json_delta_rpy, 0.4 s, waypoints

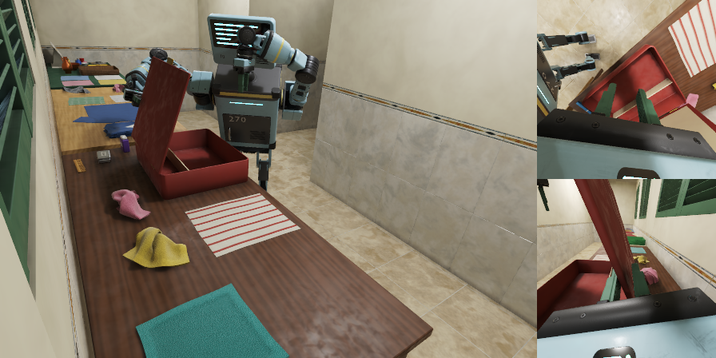R 388 -456 282, 82 57 -1, 55 -79 28, 20. L 440 9 382, 3 -3 -100, 95 -30 4, 36. Base. Camera 1812 151 654, -89 0 -45, -4 100 6

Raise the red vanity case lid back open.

{"right": {"position": {"x": 17.9, "y": -25.0, "z": 4.7}, "rotation": {"roll": 7.4, "pitch": 4.9, "yaw": 0.4}}, "left": {"position": {"x": -2.6, "y": -0.2, "z": -1.8}, "rotation": {"roll": 1.5, "pitch": 2.0, "yaw": 2.0}}, "base": {"forward": -0.1, "left": -0.1, "turn_left": 0.0}}
